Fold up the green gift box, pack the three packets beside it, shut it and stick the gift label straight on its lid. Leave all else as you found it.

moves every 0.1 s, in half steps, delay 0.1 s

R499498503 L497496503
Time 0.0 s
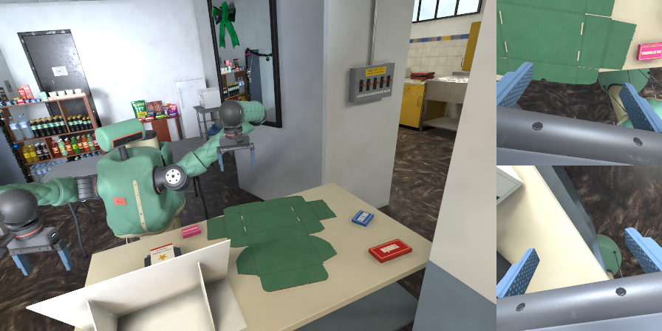C523 R345632392500600500400500492110e227593436 L481604484500600500400500492110e500579606

R497496503
R496490501e509498495 L499490503e505492488
R498482501e509490495 L499482503e505484488
R499476503e509482495 L497476503e505478488
R497470503e509478495 L497470503e505472488
R497464503e509470495 L497462503e505464488
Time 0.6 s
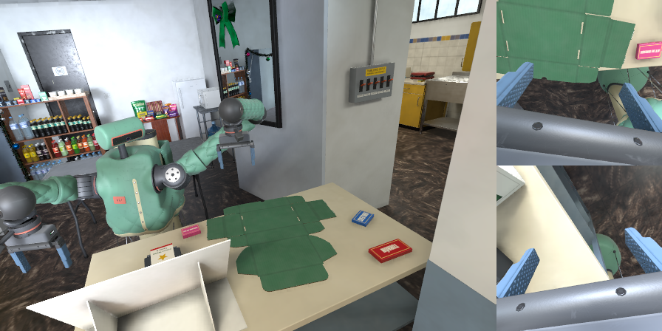C523 R345628392500600500400500493110e227588436 L481600484500600500400500492110e500574606

R499458503e509464495 L497458503e505458488
R499450503e511460494 L498452501e504454486
R496446501e511460496 L498446501e502454487
R496448501e511462496 L497446503e502456487
R499452503e511462494 L497452503e503458489
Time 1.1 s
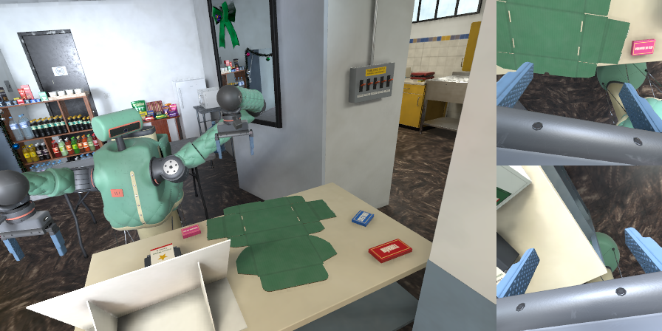C523 R345617392500600500400500493110e227579436 L481589484500600500400500492110e500565606

R499458503e511464494 L497456503e505458488
R497456503e509464495 L497454503e503456489
R497458503e509464495 L497458503e505458488
R497458503e509464495 L497458503e505458488
R499456503e511464494 L497454503e504458486
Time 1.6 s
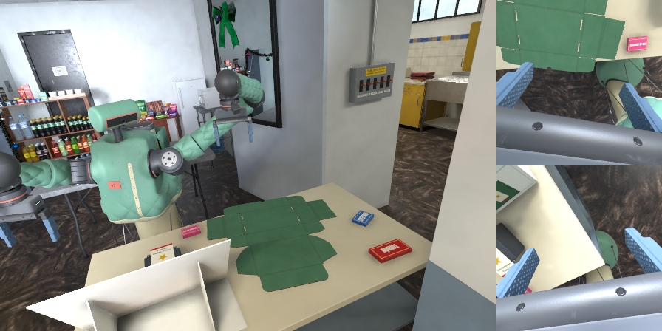C523 R345605392500600500400500492110e227567436 L481577484500600500400500492110e500553606

R498456501e511464494 L499454503e504458486
R496454501e511464494 L499456503e504458486
R497456503e509464495 L496456501e504458486
R497458503e511466494 L497458503e504460486
R497458503e511466494 L497458503e505460488
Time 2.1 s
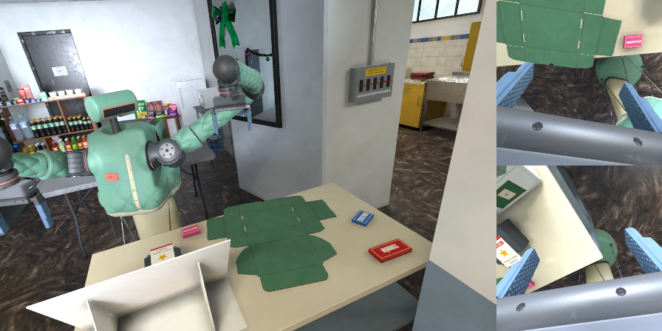C523 R345594392500600500400500493110e227556436 L481566484500600500400500492110e500542606

R499458503e511466494 L497458503e505460488
R499460503e511466494 L497458503e504460486
R497458503e511466494 L497458503e504460486
R497460503e511466494 L497460503e504460486
R496460501e511466494 L497458503e504460486
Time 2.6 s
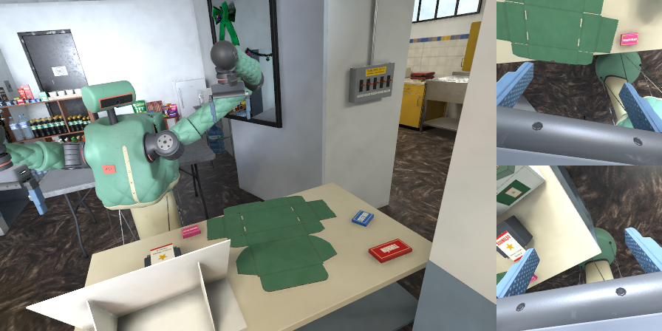C523 R345582393500600500400500493110e227543436 L481554484500600500400500492110e500529606

R496458501e511466494 L497456503e504458486
R497458503e511466494 L497458503e504460486
R499458503e511466494 L497460503e504460486
R499460503e511466494 L497460503e506460486
R497458503e511464494 L497456503e506458486
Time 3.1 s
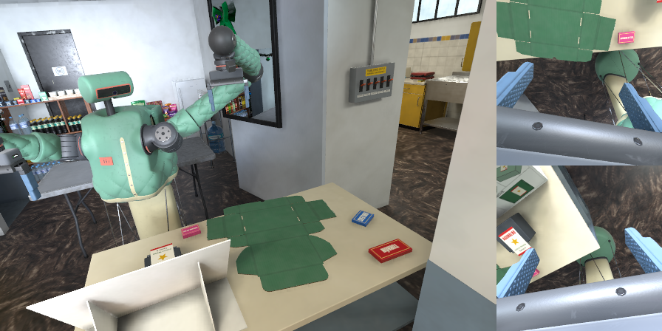C523 R345571392500600500400500493110e227532436 L481544484500600500400500492110e500519606

R497454503e511464494 L497454503e504456486
R497456503e511466494 L497456503e504458486
R497456503e511464494 L497456503e504458486
R497456503e511464494 L497456503e504456486
R497458503e511466494 L497458503e504458486
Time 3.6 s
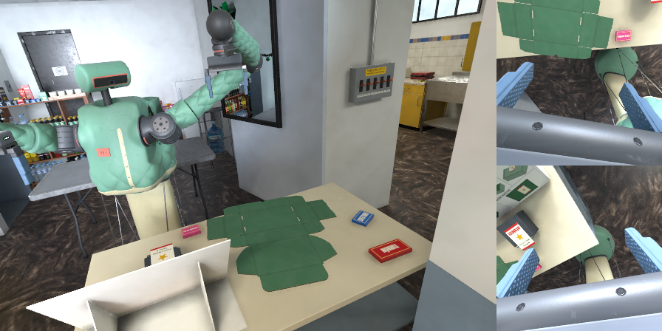C523 R345561392500600500400500493110e227523436 L481533484500600500400500492110e500510606

R496458501e511464494 L497458503e505458484
R496458501e513464494 L497456503e505458484
R499456503e513466494 L497456503e503458484
R499456503e513466494 L497456503e503458484
R497460503e511468494 L497460503e506462486
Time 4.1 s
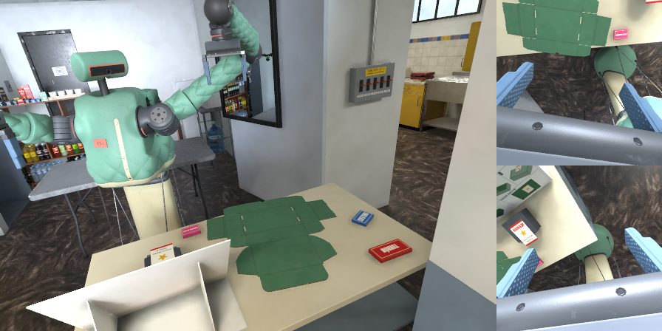C523 R345550392500600500400500493110e227512436 L481522484500600500400500492110e499498606

R497462503e511466494 L497460503e506460486
R497464503e510466493 L497464503e506460486
R497470503e510472493 L497470503e508464485
R497478503e510482493 L497476503e506474486
R497486503e511492494 L497484503e505486484
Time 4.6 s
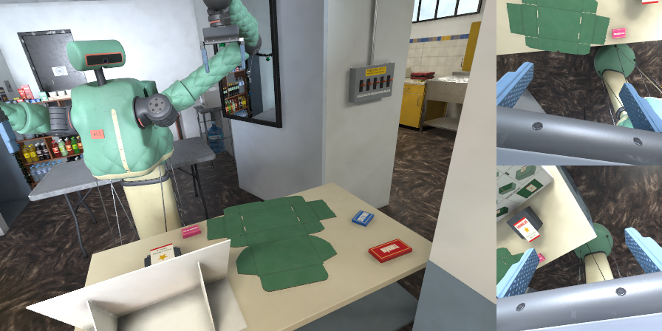C523 R345540392500600500400500493110e227501436 L481512484500600500400500492110e500487606

Le503494484
hold
hold
hold
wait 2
B499503500
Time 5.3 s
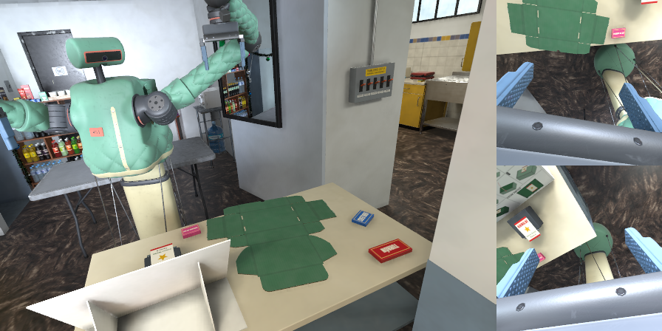C523 R345539392500600500400500493110e227500436 L481512484500600500400500492110e500487606

B497507501
B496510501
B494513501
B492516501
B491520502
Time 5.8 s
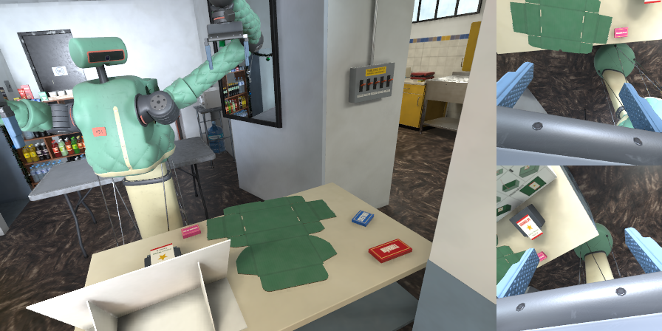C523 R349539394500600500400500492110e232500438 L485512487500600500400500492110e504487609

B490524502
B489527502
B487530503
B485533503
B485535503
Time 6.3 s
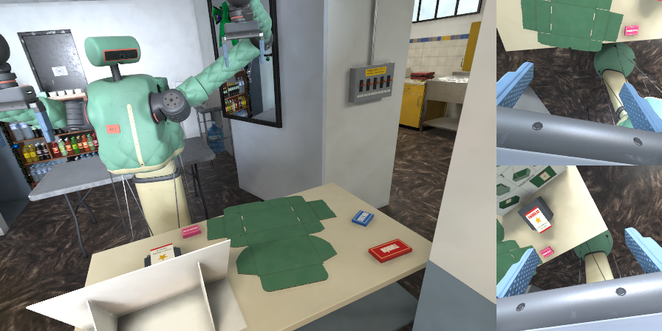C523 R366540403500600500400500491110e249500446 L501512496500600500400500491110e520487620

B484538504
B482540504
B481542504
B481545504
B480546504
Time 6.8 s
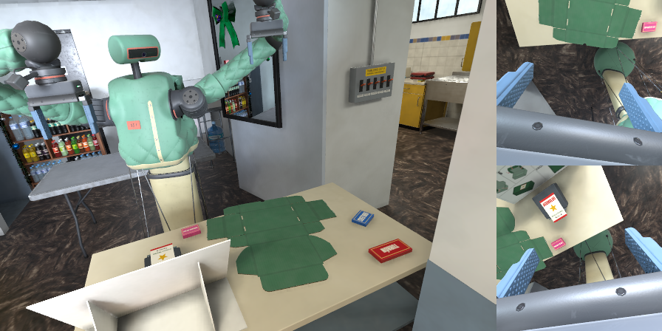C523 R387539413500600500400500490110e268500454 L520511508500600500401500490110e536487631

B479547504
B479548505
B479549505
B478550504
B478550504
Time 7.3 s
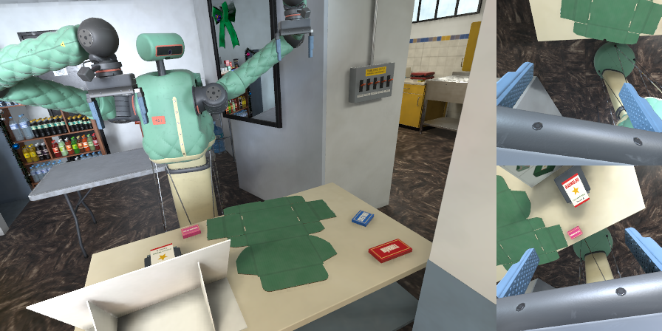C523 R415539428500600500401500488110e295500466 L547511525500600500401500488110e561487648

B478551505
B478551505
B477550505
B478550505
B479549504
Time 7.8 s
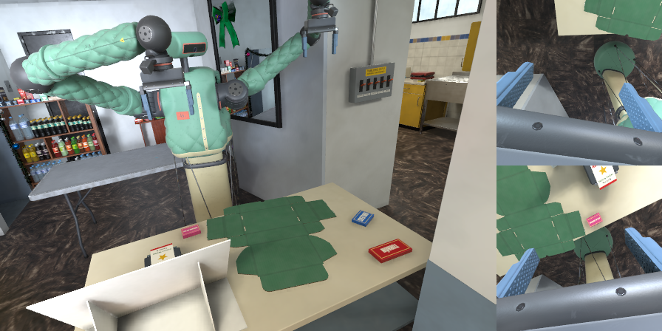C523 R447539445500600500401500486110e329500483 L577512546500600500401500486110e591487670

B479548504
B480546504
B481544504
B481543504
B481542504
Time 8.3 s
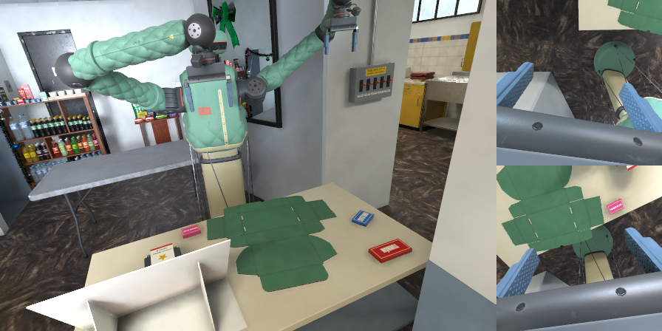C523 R471539459500600500401500485110e350501494 L600511561500600500401500485110e610486684

B483539504
B484537503
B485534503
B486531503
B487529503
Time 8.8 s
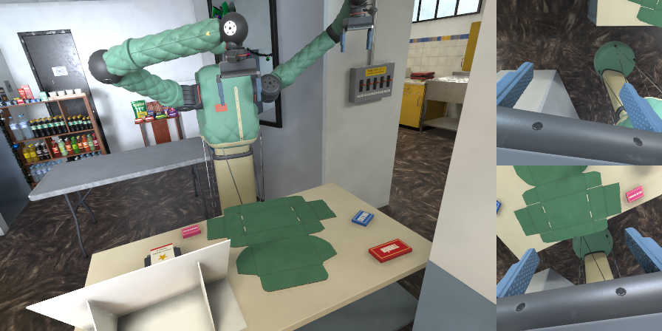C523 R493539472500600500401500484110e371500505 L621512576500600500401500484110e628487699

B489526502
B491522502
B492519502
B493516502
B494512501
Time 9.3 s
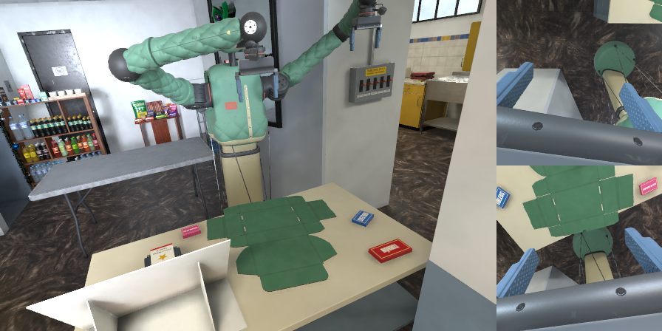C523 R507539480500600500401500483110e385501512 L633511585500600500402500483110e640486708

B496509500
B498505500
hold
hold
hold
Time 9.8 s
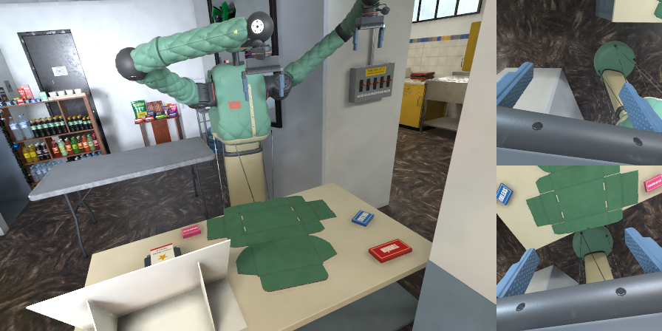C523 R511539483500600500402500483110e389501515 L637511588500600500402500482110e644486711

hold
hold
hold
hold
hold
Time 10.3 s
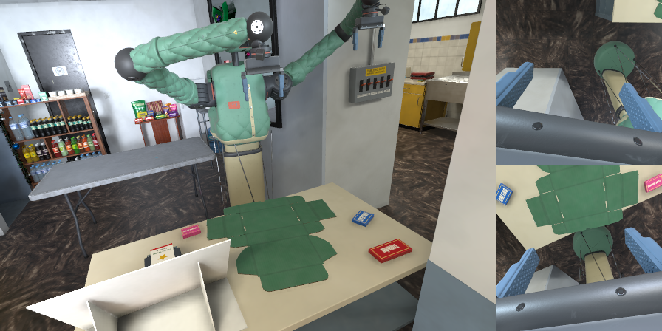C523 R511539483500600500402500483110e389500514 L637511588500600500402500482110e644487711

hold
R487512498500500500496 L516520497
R480530496500500500488 L542550495500500500493
R476546491 L566576490
R471556488500500500493 L577592486500500500488
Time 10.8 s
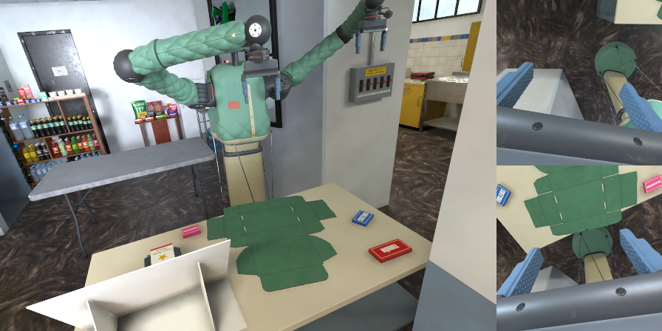C523 R508544482500600500402500483098e386504514 L644519587499600500402500482110e648493711

R469560487e479534494 L576606480e532542475
R465562488500500500492e477534495 L570612476499500498494e531538471
R463558489e479536494 L559610473
R460560487499500498493e481538493 L550616467499500498493
R464560486e484536495 L539618458
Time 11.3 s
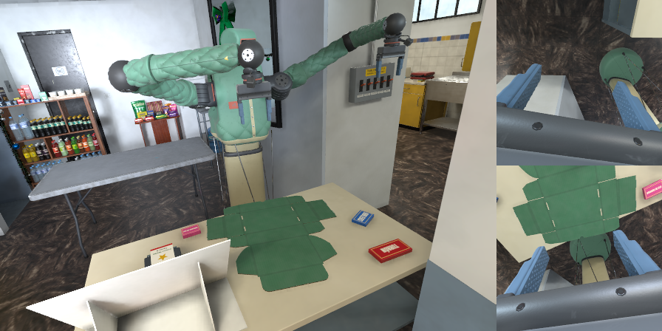C523 R501560478499600500402499483083e379511513 L663547581499600500402499482092e654502707

R464562486500500500493 L531620451499500498493
R466562486 L517620442
R469560487500500500492 L505618437499500498493
R467560487 L491614432
R465558488500500500493e489530497 L479606427497500499493
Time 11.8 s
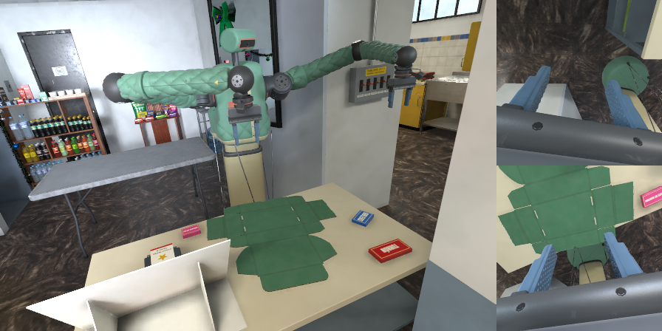C523 R491580473500600500402500483061e370523513 L670584564499600501402499482071e666522688

R465556490 L468596426
R467554489500500500492 L460586427499500498493
R470552491 L452578429
R472550490 L449572430
R469552489497500499493e493528498 L439568427497500499493e490668401
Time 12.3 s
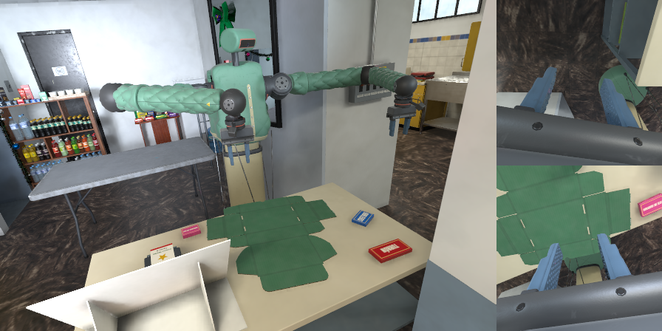C523 R484594470500600501402500482046e365529514 L662608545500600501402500482057e672553672

R467556487e493528498 L426566419e478656390
R465560488500500500492e495534497 L414562414499500498492e468642380
R464562486e497538497 L405556412e459626377
R466560486500500500493e499538496 L402544416499500498493
R467560487e499538496 L397534419
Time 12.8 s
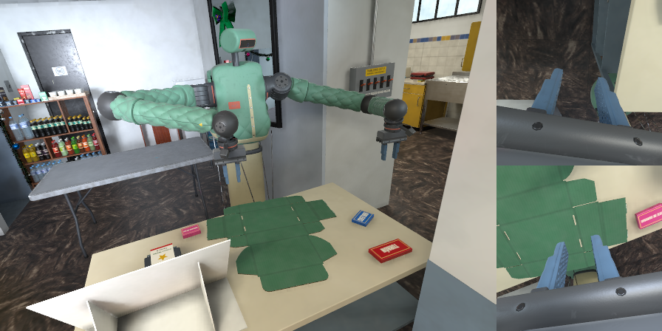C523 R476611465500600500402500482031e360537515 L642626522500600501402500482042e667590645

R465560490499500498492e496534499 L391524421498502501492
R465558490 L390512426
R467560487498502501494 L383504428500500500492
R469560487 L383486430
R469564489500500500497 L380488433498500501493e439518387
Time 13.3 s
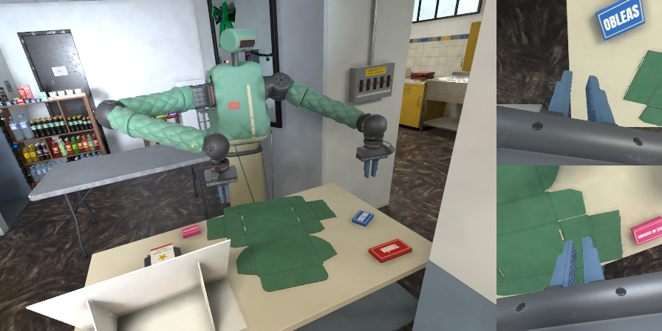C523 R467628461500600500401500483010e355545517 L612632499500600501401500483019e653609615

R472564490 L378502440e457480398
R476564491499500498495 L381522448500500500495e465466408
R482564495 L385540455e448498416
R485568498498500501500 L388560458498500501495e430534426
R491568499 L408582466e430548445
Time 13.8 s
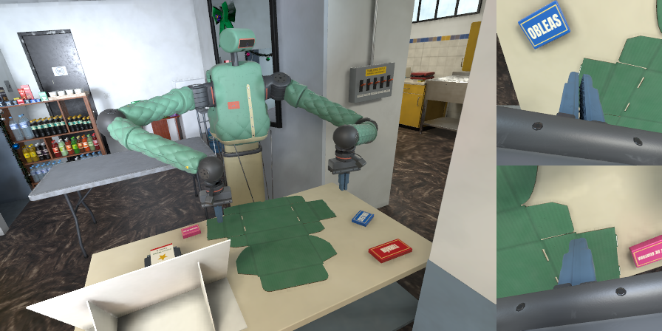C523 R460647458501600501401501483000e354554517 L579637482500600501401500483004e640608590

R498568501 L433604475e440550464
R501568502 L467622489
R501560502e526536490 L492616501
R502544506 L504578505
R501526504 L504538505
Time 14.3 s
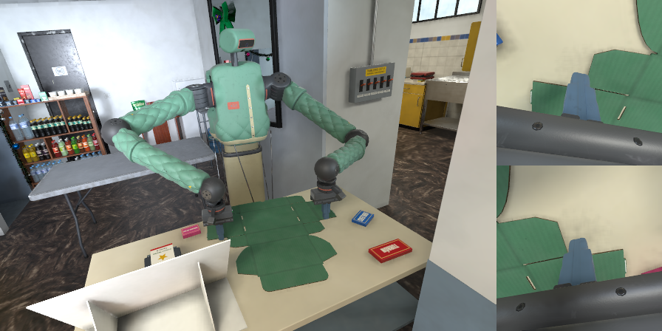C523 R459667457500600500401500483000e357563516 L564665476500600500402500483000e629620585

R499516503 L501518504
R499510503 L499508503
L499508503
hold
hold
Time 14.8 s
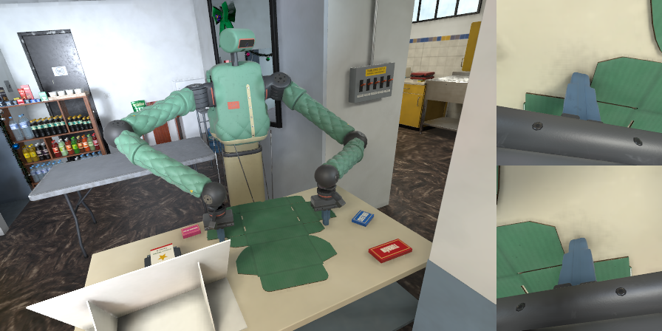C523 R459670458500600499401500483000e358565516 L564670476500600499401500483000e628622586

R507506502 L496506501
R513504502 L492504501
R520504502 L485504500
R520504504 L484502501
R516498505500498494500 L488496502499500504500
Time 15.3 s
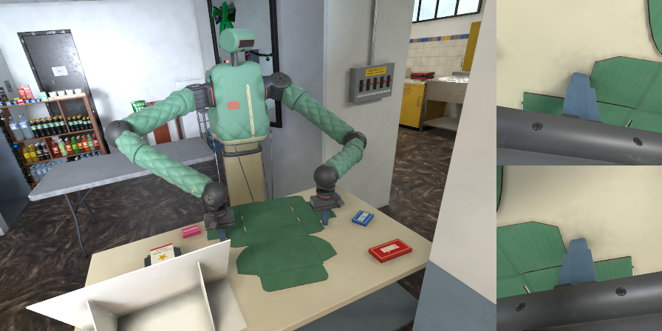C523 R460670458499600500401499483000e359565515 L563670476501600500401501483000e627622585

R510490505501500489500 L492490502499500509500
R508478504501500489500 L494478502497500509500
R510468505501500491500 L490468503497500509500
R513460508501500496500e514486491 L486460502499500503500
R519458509499500503500e525482486 L482458502501500497500
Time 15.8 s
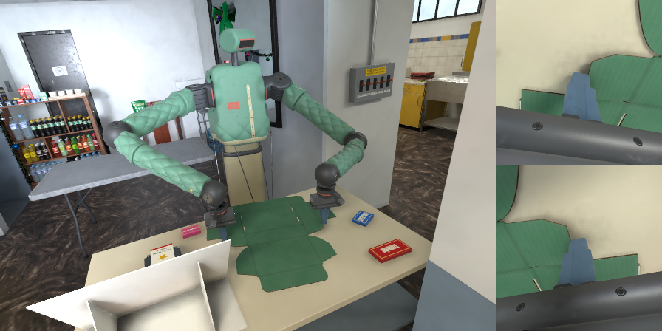C523 R462667458505600501402505483000e357563516 L562666475495600499402495483000e628622585

R525460507498500507500 L479462498500500494500
R525468507498500507500 L477472499500500494500
R521480506500500506500 L480480498502500493500
R512492505500498506500 L489490499502500493500
R490510501500498500500 L511510503500500500500
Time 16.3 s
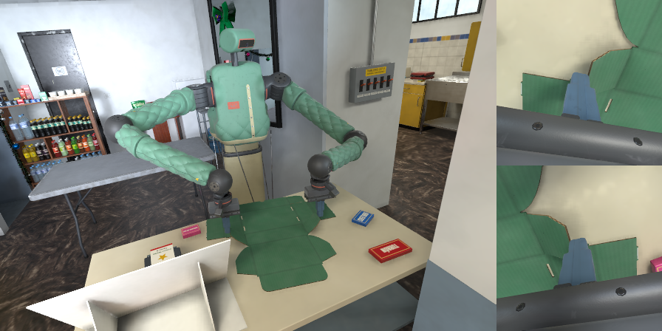C523 R466658459498600500402498483000e362559514 L558658475503600501402503482000e625619579

R472526496500500494500 L530526507498500507500
R470540497500500494500 L530540507498500507500
R484540501e504528501 L517542507
R499530504e522518491 L499528504
R514506504499500498500 L485508500499500503500
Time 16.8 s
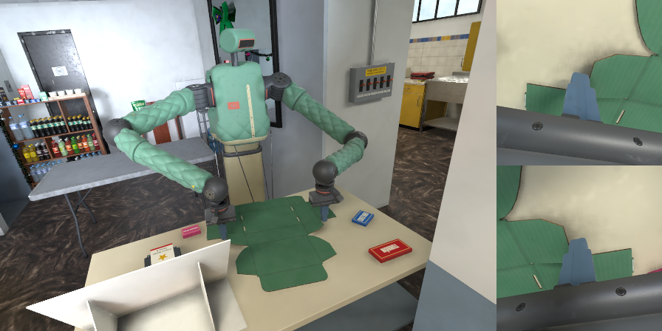C523 R461667458500600500402500482000e359563515 L563667476500600500402500482000e627622584

R521486506501500489500 L479488498497500509500
R525474507504500480500 L476474497496500520500
R535470510505500469500 L465470496495500531500e492510501
R541472510506500460500 L456472495493500538500
R548476512508500458500 L450476495492500542500
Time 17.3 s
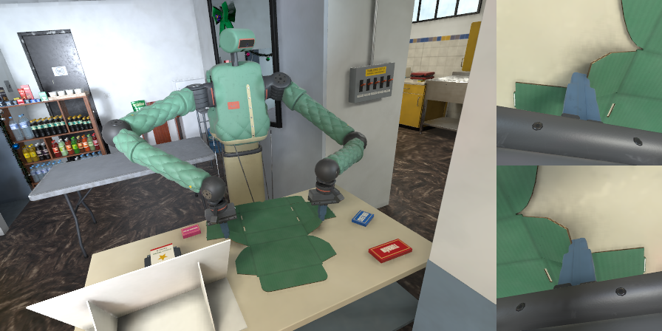C523 R466663458513599502402513483000e355564517 L558663475487599498402487482000e627623586

R549480510508500460500 L450482493492500542500
R547476508504500467500 L455476491494500533500
R545478511504500478500e513520496 L455478495496500522500
R547488515 L451488497
R548498514499500498500 L451498497500500500500
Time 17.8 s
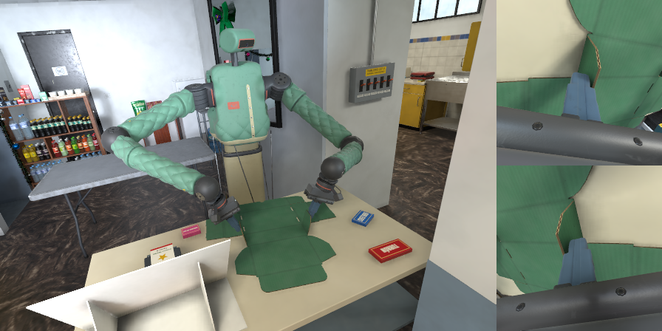C523 R478657460543590508411544484000e351572521 L546657472457590493411456484000e624630589

R548510512497500505500 L455510495500500494500
R543518510499500509500 L458518494499500492500
R538524509499500509500 L465526494501500491500
R530530507499500509500 L470528497501500491500
R521528506499500509500 L479528498501500491500
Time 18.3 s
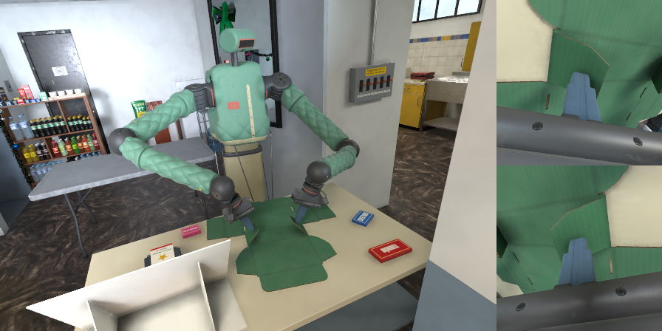C523 R490661463539592507410540484000e361573516 L534661470461592493409461484000e617632583

R514522504498500507500e543504482 L487522500501500491500
R508516504497500505500e530506488 L492514502
R503510503 L494510502
R501504504 L497506503
R501498502 L499498503
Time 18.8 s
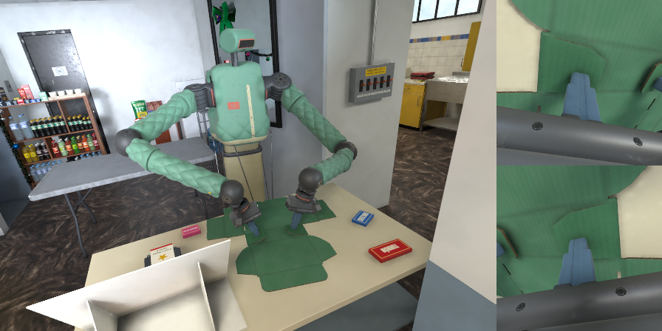C523 R494667463534594506408534483000e367574513 L530667470467594494407466484000e614633581

R494484502499500504500 L505484503501500496500
R487466500499500509500 L514468504501500491500
R474450498497500516500 L528450508502500485500
R463442501496500522500e508454491 L535440516504502478500
R466434517496494522500e508450491 L525428540503508476500
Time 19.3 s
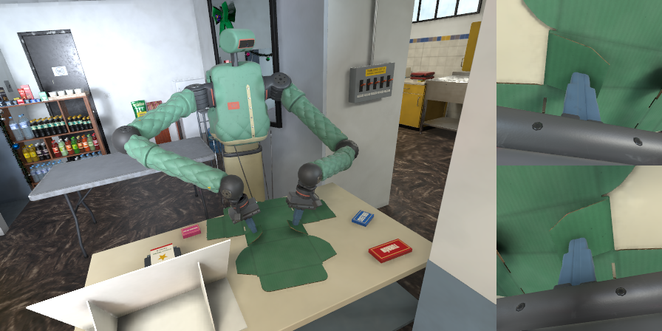C523 R491662463527596505405528483000e366569512 L533662470473596495405473483000e616629579

R477436534495486518510e503456495 L510428572502518479500
R492456540493466513500e514470491 L491456599500538481500
R502478533495448510517 L477488608500556485500e527484512
R510494526494442508500 L470506612498566488500e524486517
R515500520494440506507 L468510613498572488500
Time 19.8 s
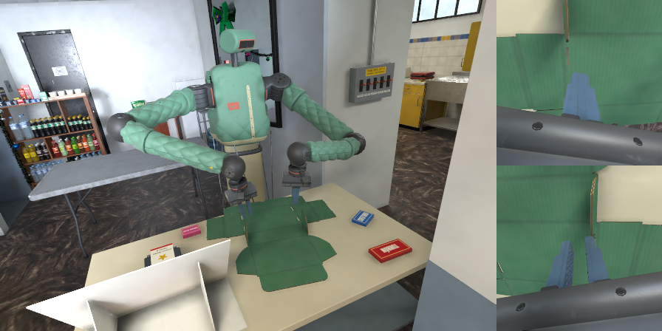C523 R486649470512599503410512459017e366557511 L534649491491600499401491510000e625621580

R513508521495440506500 L458516608498572488500
R513506521495440506508 L445514599496572489500
R513506521495440506500 L427516586495574491500
R515508520495440504507e536504489 L412518572494574494500
R519516519495440504500e538506488 L405520566492572494500e456504459
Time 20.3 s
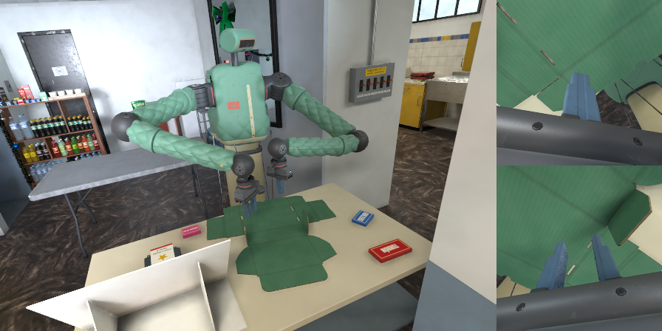C523 R490651476504600503452505413039e373556509 L518654520502600496435504576000e625619581

R523524520493442504503e546514486 L400522563489570493500
R528546521495456504500e548530485 L407538552487556492500
R531554513497472503500e550534486 L417544537481540493500e447526471
R526554511e545538490 L438548524482520497500
R519534507500496500500 L459534511485506498500
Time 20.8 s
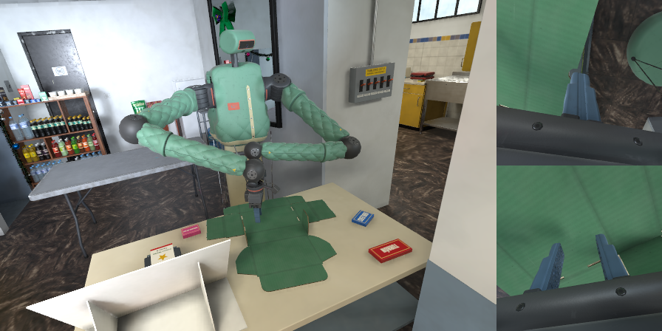C523 R497662480500600500490500400042e382560506 L496663532504598483480518596000e614624572

R510520505 L480524509
R503502503
hold
hold
hold
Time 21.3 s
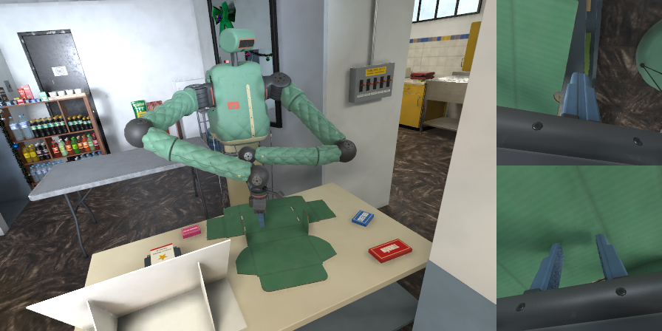C523 R499667480500600500492500400042e385563506 L490668533504597476483524596000e609627571

hold
hold
R499494504 L501496502
hold
hold
R501498502
